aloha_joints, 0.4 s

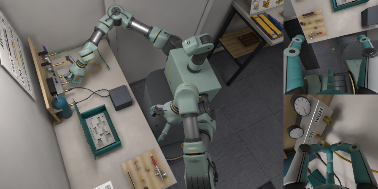R joints 106 43 -117 95 -123 56 38, 657 -248 80, 57 10 -82, -80 -14 -58, 1, tips 0 -8 130, 8 2 134, -9 2 134. L joints 131 51 -65 132 -94 141 -23, 247 228 332, 17 1 -99, 44 -90 7, 142, tips 0 82 147, 71 -41 147, -71 -41 147. Torso joints 237. Base. Camera 474 484 1166, -17 -44 -88, -96 26 6
[2.278, 0.886, -1.126, 2.303, -1.649, 2.458, -0.406, 1.00, 0.000, 0.082, 0.147, 0.071, -0.041, 0.147, -0.071, -0.041, 0.147, 1.858, 0.758, -2.049, 1.662, -2.138, 0.970, 0.655, 0.01, 0.000, -0.008, 0.130, 0.008, 0.002, 0.134, -0.009, 0.002, 0.134, 0.237, 0.000, 0.000, 0.000]

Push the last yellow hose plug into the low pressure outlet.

[2.276, 0.887, -1.130, 2.301, -1.653, 2.458, -0.411, 1.00, 0.000, 0.082, 0.147, 0.071, -0.041, 0.147, -0.071, -0.041, 0.147, 1.845, 0.727, -2.038, 1.597, -2.096, 0.963, 0.609, 0.00, 0.000, -0.001, 0.126, -0.010, -0.006, 0.119, 0.009, -0.005, 0.120, 0.237, 0.000, 0.000, 0.000]
